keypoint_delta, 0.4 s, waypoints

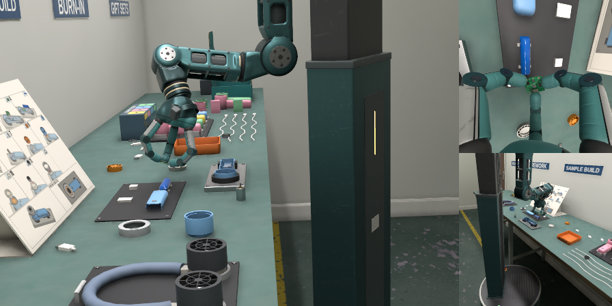R -170 325 1397, -33 93 -17, -84 -20 51, 25, tips 0 -24 136, 16 9 136, -18 10 137. Base. Camera 379, -1 21 98, 100 5 0

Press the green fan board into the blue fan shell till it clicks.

R535503512473493511493487467t500503498i498497499m503496498 B500500500
